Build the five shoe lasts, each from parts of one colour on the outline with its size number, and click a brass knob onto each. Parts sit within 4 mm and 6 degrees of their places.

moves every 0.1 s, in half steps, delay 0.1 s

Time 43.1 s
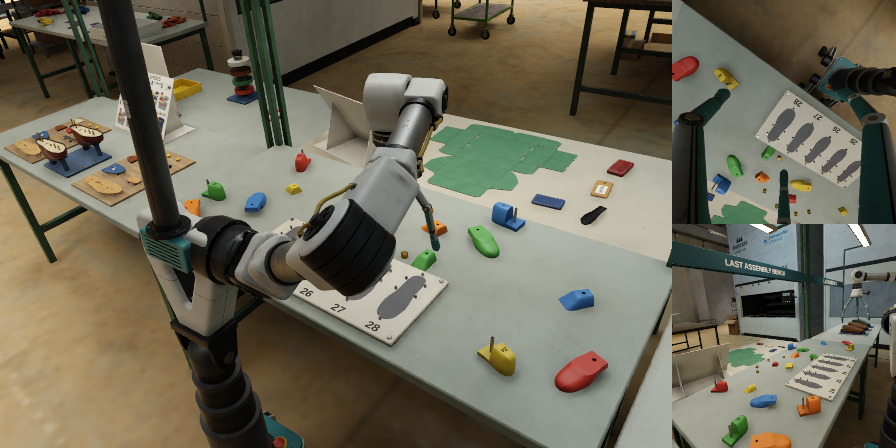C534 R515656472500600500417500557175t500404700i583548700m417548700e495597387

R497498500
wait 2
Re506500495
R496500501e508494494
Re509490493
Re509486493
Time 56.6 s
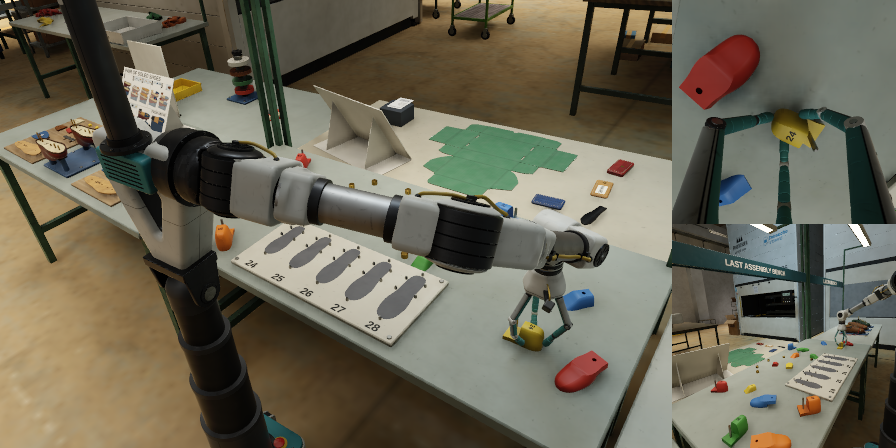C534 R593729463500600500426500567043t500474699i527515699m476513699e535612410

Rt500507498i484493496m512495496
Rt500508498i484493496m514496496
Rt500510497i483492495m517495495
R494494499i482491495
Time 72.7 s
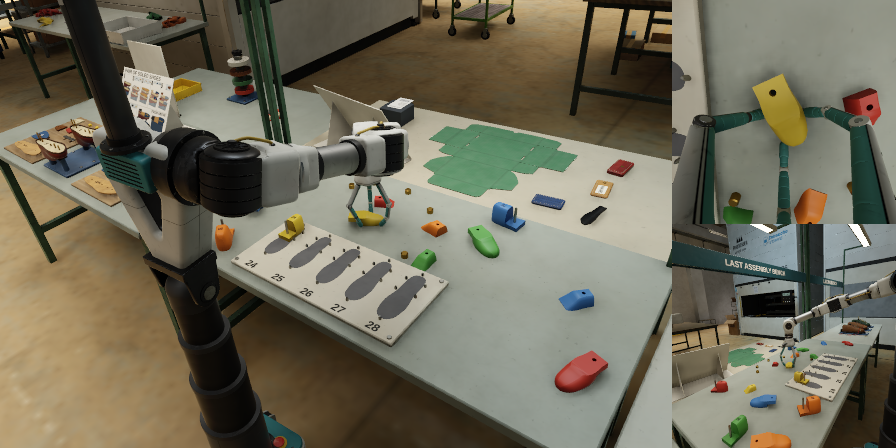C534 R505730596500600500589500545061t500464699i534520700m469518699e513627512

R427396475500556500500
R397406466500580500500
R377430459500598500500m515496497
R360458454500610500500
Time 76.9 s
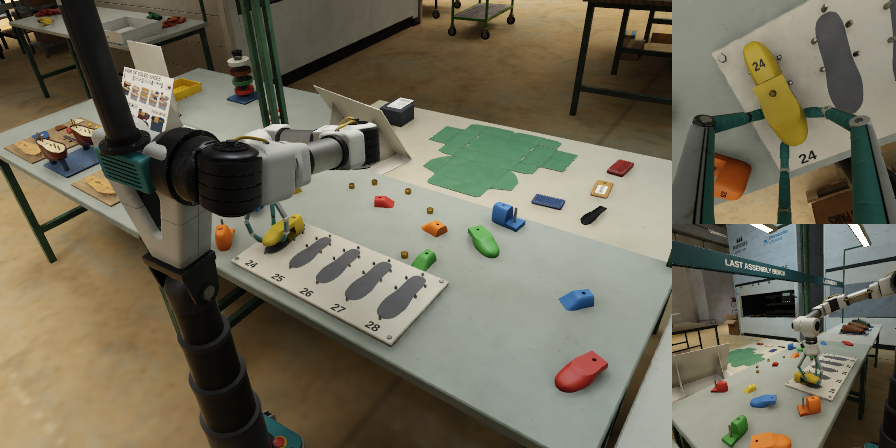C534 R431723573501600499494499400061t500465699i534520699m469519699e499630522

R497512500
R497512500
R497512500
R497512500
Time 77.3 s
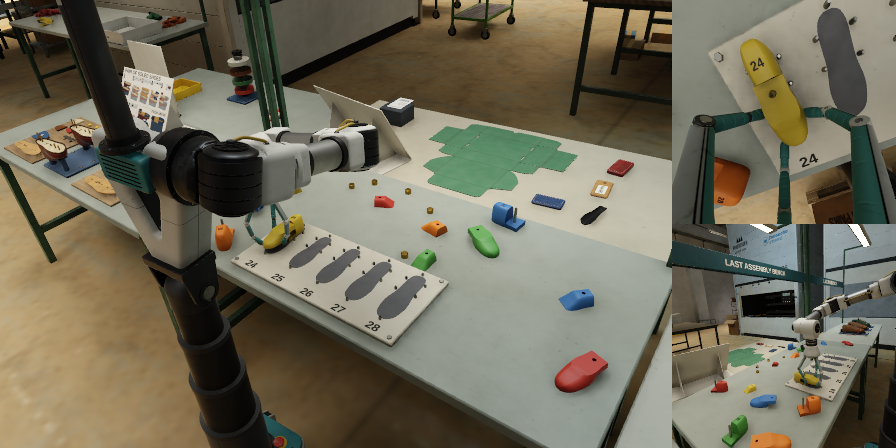C534 R431725573501600499494499400061t500465699i534520699m469519699e499631522

R497512500
R499512498502500499500
R500512500t501508499i482490496m514497497e497500502
R500514500
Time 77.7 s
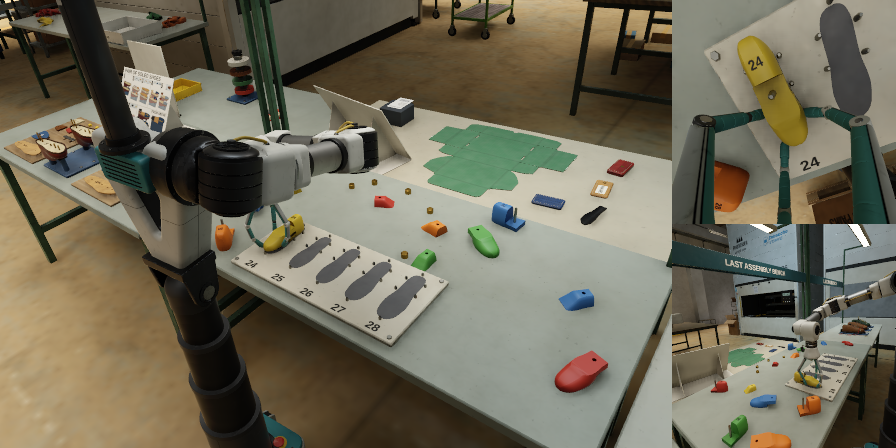C534 R431728573501600499494499400061t500465699i534520699m469519699e498632522

R498512501
R497510500
R497508500
R499498498
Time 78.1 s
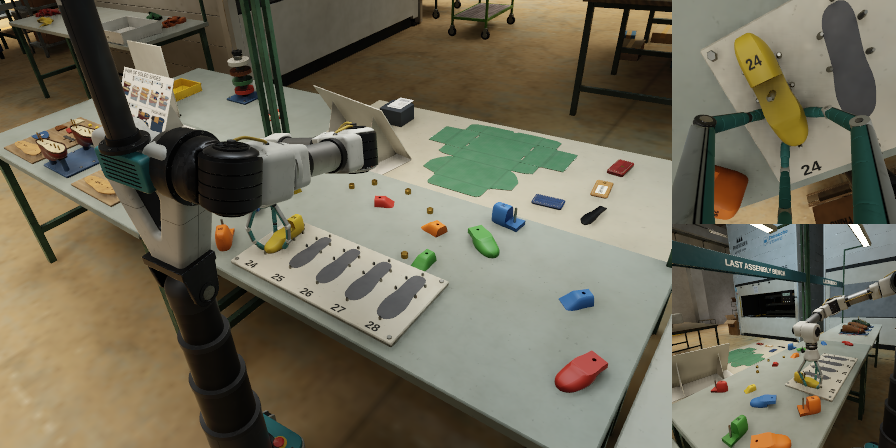C534 R431730573501600499494499400061t500465699i535520699m470520699e498632522

hold
hold
hold
R497498500
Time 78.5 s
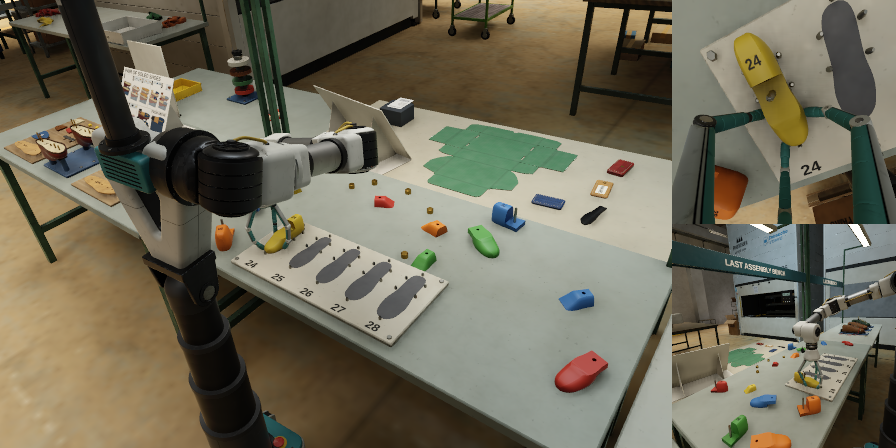C534 R431729573501600499494499400061t500465699i535520699m470520699e498632522

hold
Rt500504499i491495498m506498499
Rt500499500i500500501m500500501
Ri501500500m499500500
Rt500498500i501501500m499501500
Rt500498500i501501499m498501499
Rt500497500i502501500m498502500
Rt500494500i504502500m494503500
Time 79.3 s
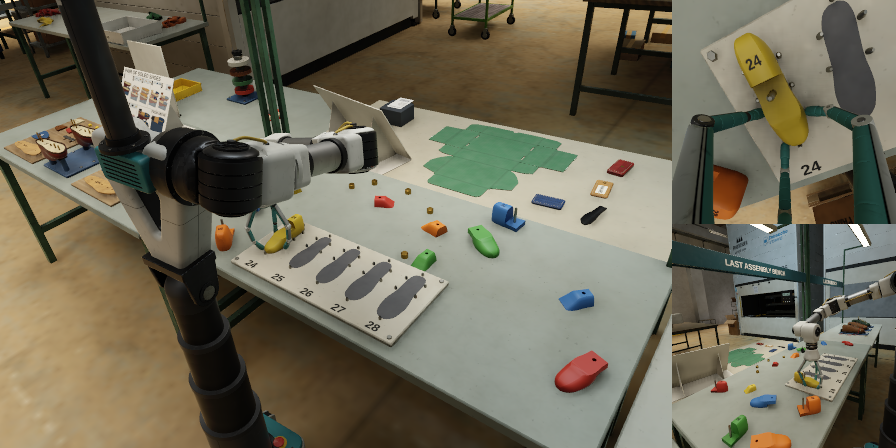C534 R431729573501600499494499400068t500461699i538522699m467521699e498632522

Rt500494500i503502500
Rt500496501i500501500m495501501
Ri499499500
R497496500i499499500
R497490500
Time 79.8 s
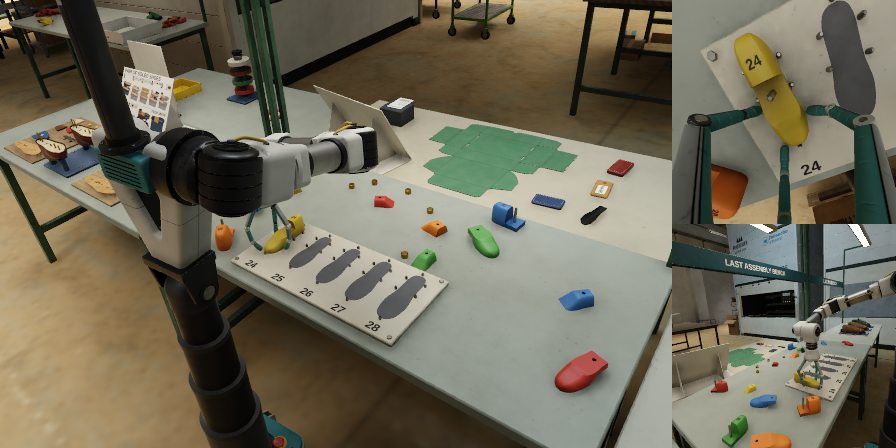C534 R431729573501600499494499400077t500455700i540523700m462523700e498632522

R497472500m498499500
R497444500m499500500
R497416500
R497394500m501500500
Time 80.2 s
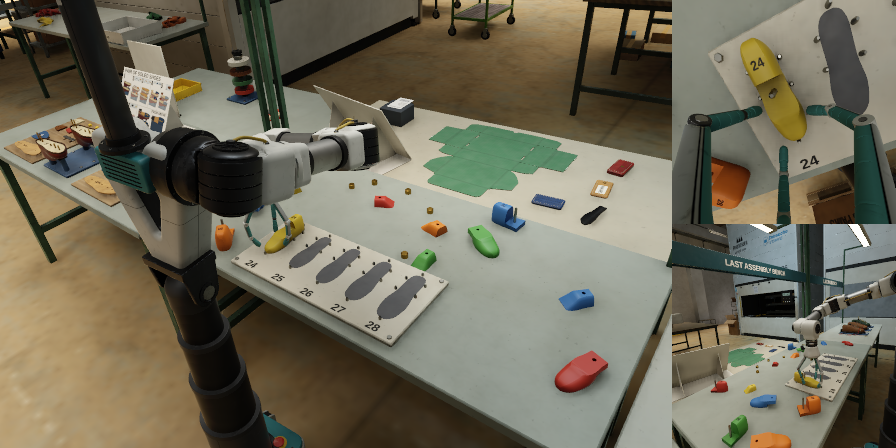C534 R431722573501600499494500400078t500455700i540523700m461522700e500628522

R496386498
R496390498500500500500
R498410497t500504500i496498500m504498500
R496438498t500505499i494497499m506497499
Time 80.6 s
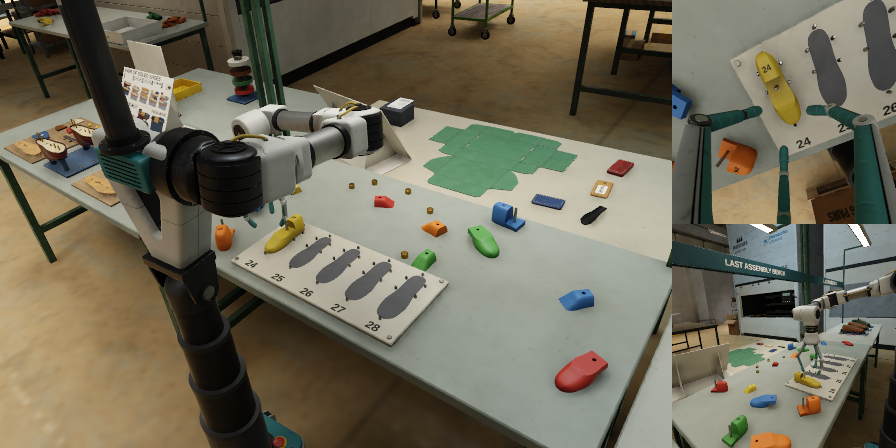C534 R431705573501600500494500400075t500456700i539522700m462522700e502619523

R497464500500500500500t500502500i498499500m502499500
Rt500502500i498499500m502499500
Rt500500501i500500501m499500500
hold
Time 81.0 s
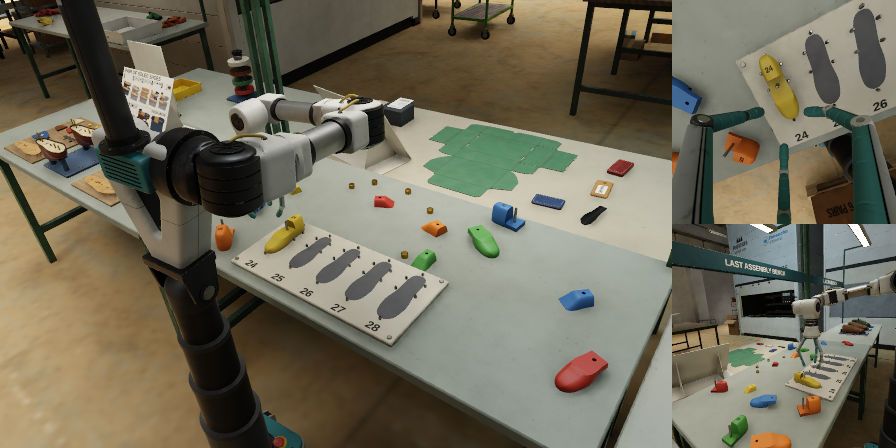C534 R431700573500600500494500400069t500459700i535520700m465520699e503617523

Rt500499500
hold
B500500501
B500498507
B501494518
B503490532
B504486544
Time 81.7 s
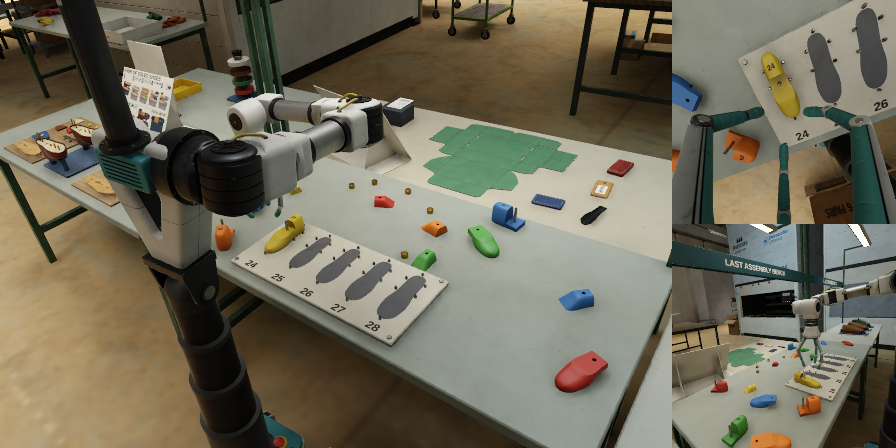C534 R428700574501600500497500400069t500459700i535520700m465520699e502617527

R502498499 B504482555
B505480564
B506478571
B506477575
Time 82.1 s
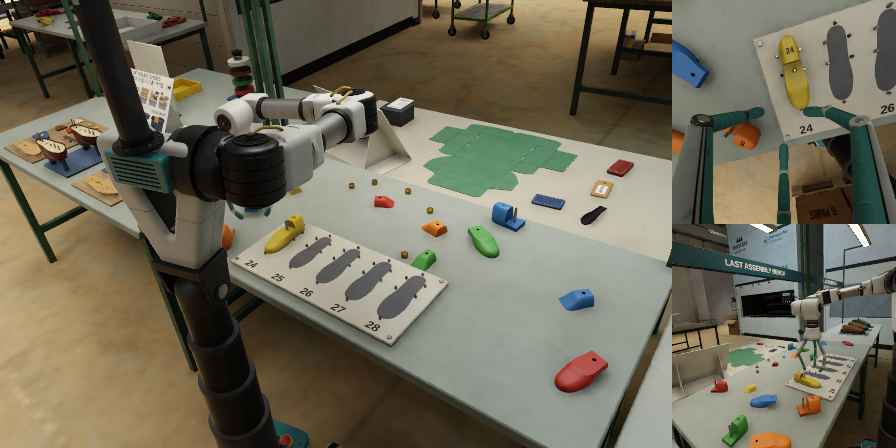C534 R418700574501600500515500401069t500459700i535520700m465520699e498617542

B506477576
B507477575
B506478571
B505480565
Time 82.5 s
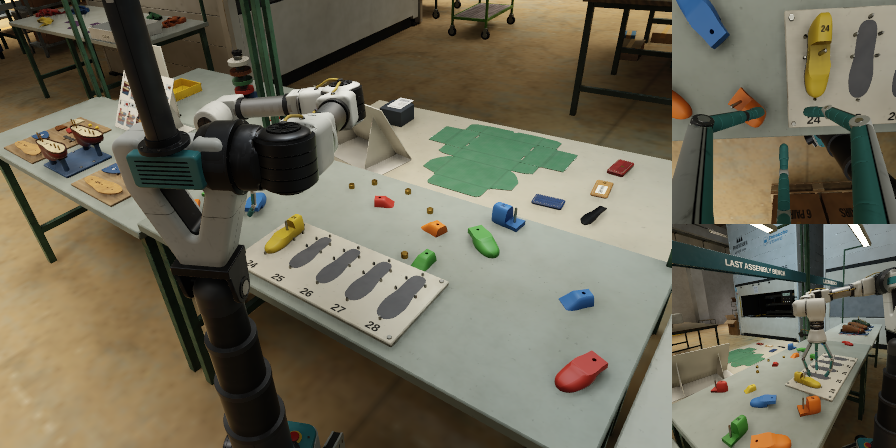C534 R404700572501600500537500407069t500459700i535520700m465520699e490617559

B505482557
B504485547
B503489536
B501494523
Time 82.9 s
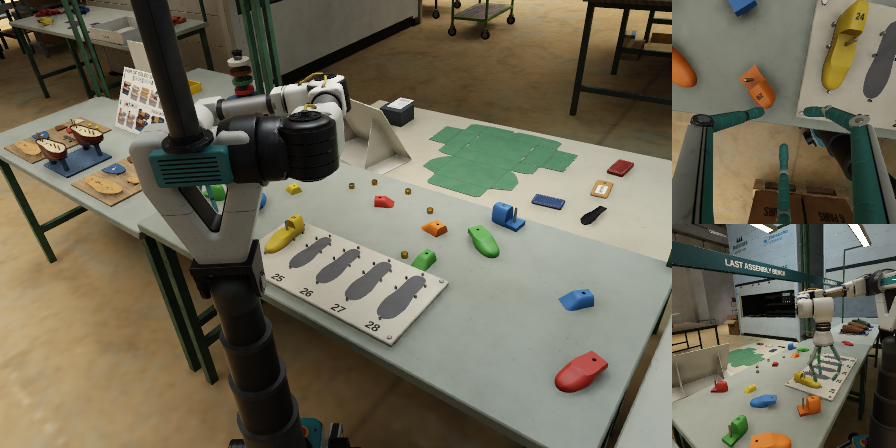C534 R395700569501600500551500414069t500459700i535520700m465520699e482617568

B501497509
hold
hold
hold
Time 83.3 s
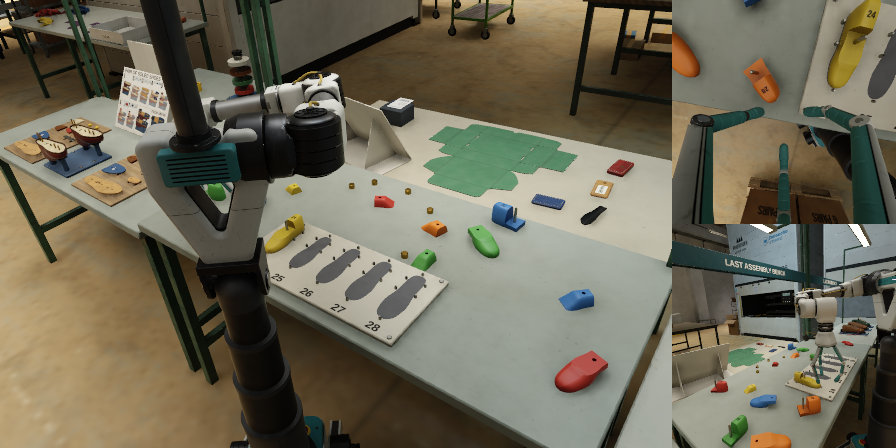C534 R393700568501600500553500415069t500459700i535520700m465520699e481617570

hold
R499498498500504500500
R498498501500510500500
R497498505500526500500
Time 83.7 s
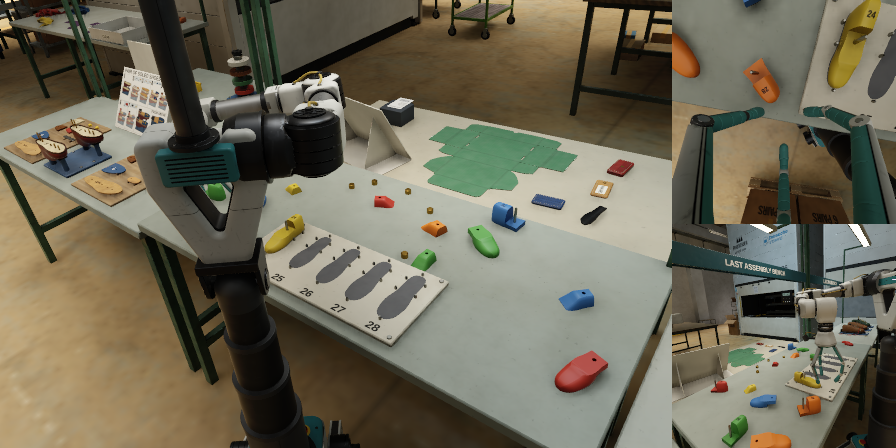C534 R393700568501600500552500415069t500459700i535520700m465520699e481617570

R494498512500546500500
R493498521500572500500
R491498527500594500500
R489498531500610500500
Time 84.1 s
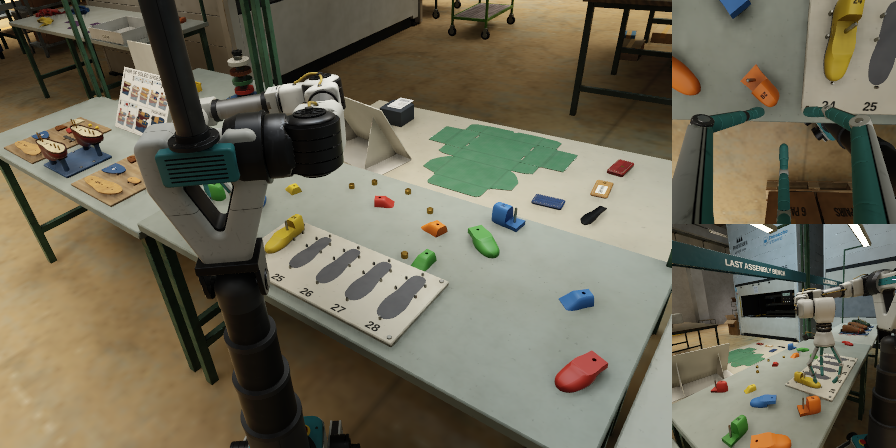C534 R393700571500600500526500404069t500459700i535520700m465520699e481618569

R489500531500616500500
R490504533500620500500
R490508533503618500500
R489524529503606500500
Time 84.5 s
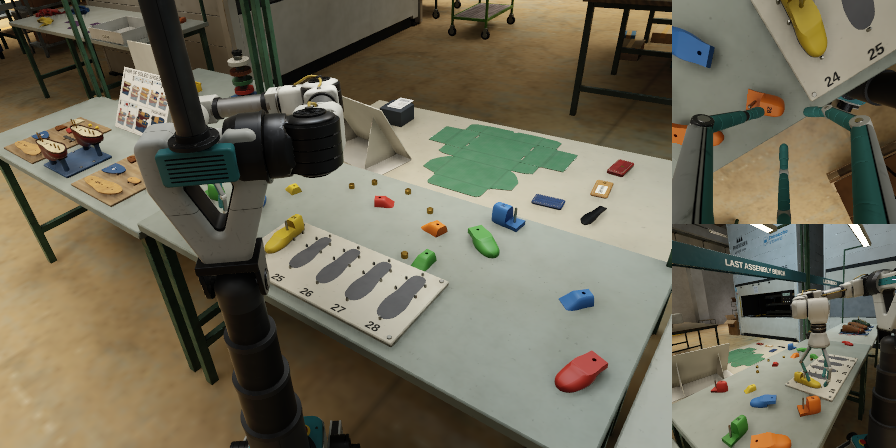C534 R391701577500600499462499408069t500459700i535520700m465520699e479620569

R491540525502590499500
R492554516500564500500
R495558509500542500500
R497546505501522502500
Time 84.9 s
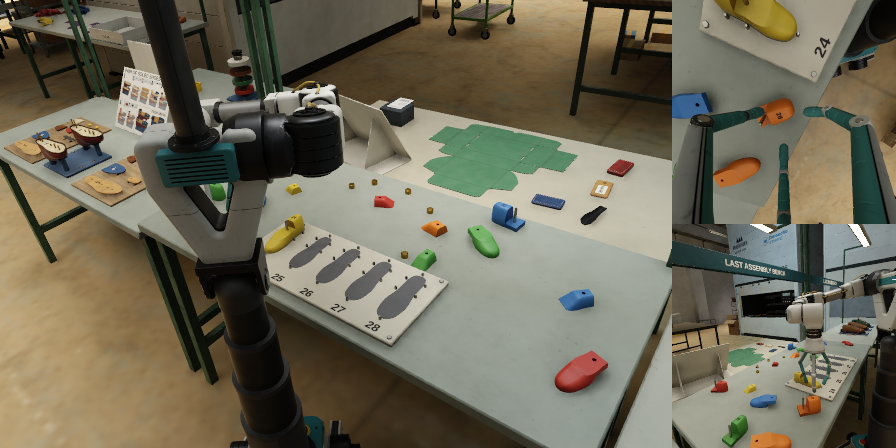C534 R390707581500600500423500436069t500459700i535520700m465520699e477625568

R498530501
R497514500
hold
hold
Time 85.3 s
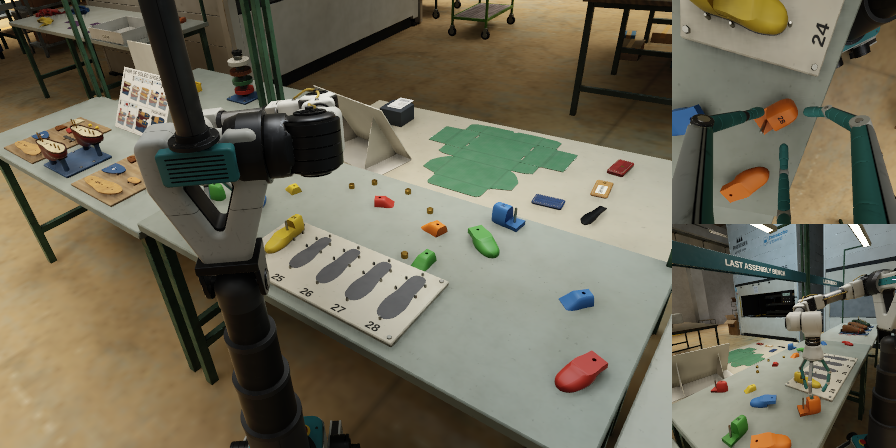C534 R390713582500600500419500442069t500459700i535520700m465520699e477627567

hold
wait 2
R498502497
R499512496
R499522496
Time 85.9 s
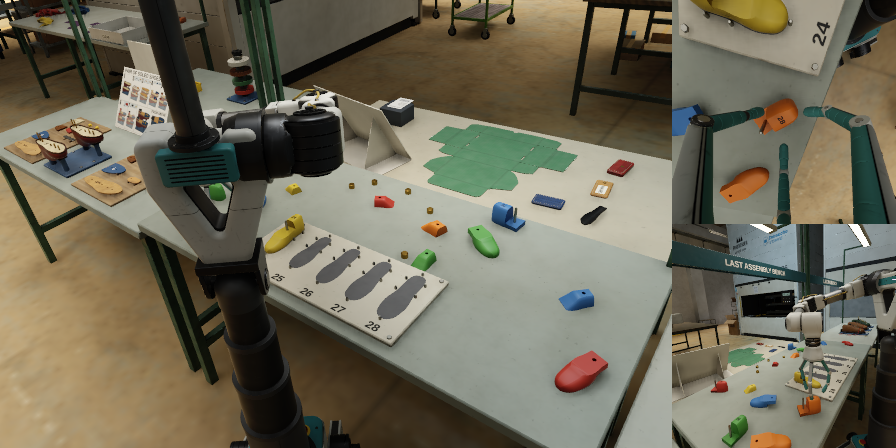C534 R390713581500600500419500441069t500459700i535520700m465520699e477628567

R499536498500500497500
R499546498
R499552498
R498554497
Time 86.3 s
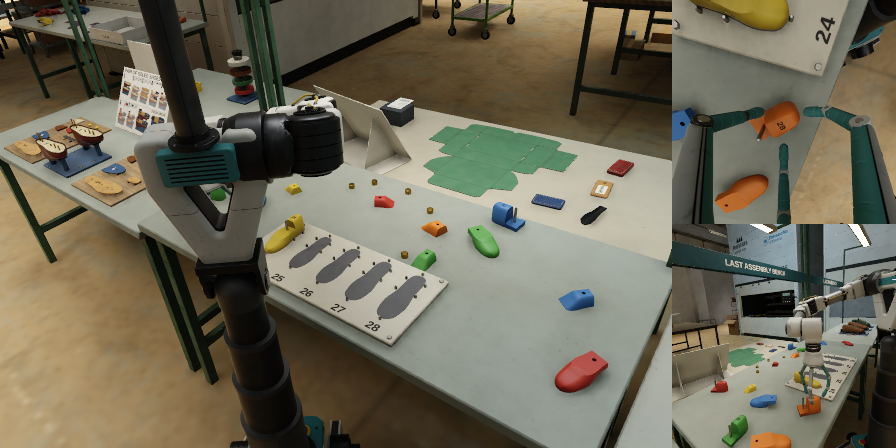C534 R390720581501600500419501441069t500459700i535520700m465520699e476631566

R499546498
R499538498
R498526497
Rt500503500i497498500m502499500
